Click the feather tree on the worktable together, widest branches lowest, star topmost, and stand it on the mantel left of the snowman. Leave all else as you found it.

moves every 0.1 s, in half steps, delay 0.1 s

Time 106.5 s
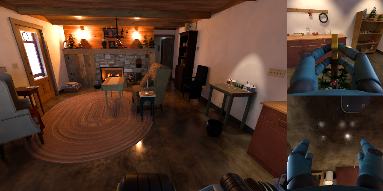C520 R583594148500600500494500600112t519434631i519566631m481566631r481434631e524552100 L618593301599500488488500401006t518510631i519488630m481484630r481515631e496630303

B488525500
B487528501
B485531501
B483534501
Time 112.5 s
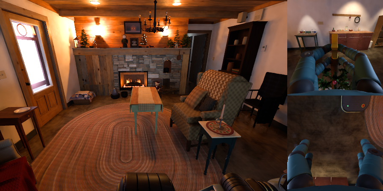C520 R583593148500600500494500600112t519434631i519566631m481566631r481434631e525551100 L618593301599500488488500401005t518510631i519488630m481484630r481515631e497630303

Li501526484m501526487r501476488 B498504501
Li501526484m501526487r501476488
Li501526484m501526487r501476488
Li501526484m501526487r501476488
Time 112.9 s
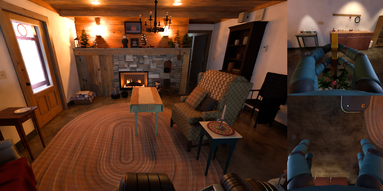C520 R583594148500600500494500600112t519434631i519566631m481566631r481434631e524551101 L618593301599500488488500401005t518510631i519488630m481484630r481515631e496630303

Li501526484m501526487r501476488
Li501526484m501526487r501476488
Li501526484m501526487r501476488
Li501526484m501526487r501476488
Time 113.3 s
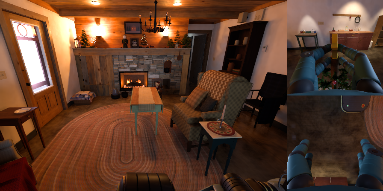C520 R583594148500600500494500600112t519434631i519566631m481566631r481434631e524551101 L618593301599500488488500401005t518510631i519488630m481484630r481515631e496630304

Li501526484m501526487r501476488
Li501526484m501526487r501476488
Li501526484m501526487r501476488
Li501526484m501526487r501476488
Li501526484m501526487r501476488
Li501526484m501526487r501476488
Li501526484m501526487r501476488
Li501526484m501526487r501476488 B500501500
Li501526484m501526487r501476488 B500502500
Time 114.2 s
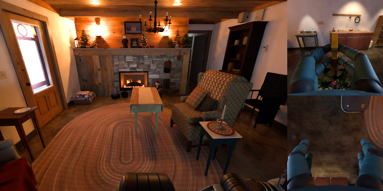C520 R583594148500600500494500600112t519434631i519566631m481566631r481434631e524551101 L618593301599500488488500401005t518510631i519488630m481484630r481515631e496630304

Li501526484m501526487r501476488 B499503500
Li501526484m501526487r501476488 B499503500
Li501526484m501526487r501476488 B499504500
Li501526484m501526487r501476488 B500504500
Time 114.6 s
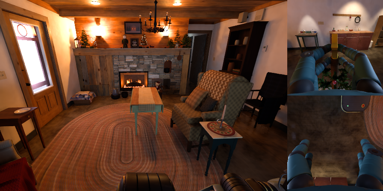C520 R583594148500600500494500600112t519434631i519566631m481566631r481434631e524551101 L618593301599500488488500401005t518510631i519488630m481484630r481515631e496630304

Li501526484m501526487r501476488 B500505500
Li501526484m501526487r501476488 B499505500
Li501526484m501526487r501476488 B499506500
Li501526484m501526487r501476488 B499507500
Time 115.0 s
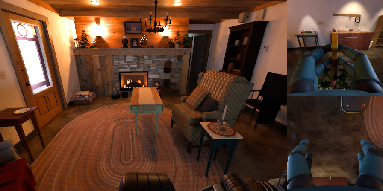C520 R583594148500600500494500600112t519434631i519566631m481566631r481434631e524551101 L618593301599500488488500401005t518510631i519488630m481484630r481515631e496630304

Li501526484m501526487r501476488 B499507500
Li501526484m501526487r501476488 B498508499
Li501526484m501526487r501476488 B498508499
Li501526484m501526487r501476488 B499509500
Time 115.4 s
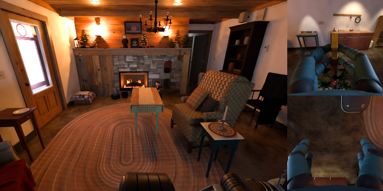C520 R583594148500600500494500600112t519434631i519566631m481566631r481434631e524551101 L618593301599500488488500401005t518510631i519488630m481484630r481515631e496630304

Li501526484m501526487r501476488 B499509500
Li501526484m501526487r501476488 B498510500
Li501526484m501526487r501476488 B498511500
Li501526484m501526487r501476488 B498511500
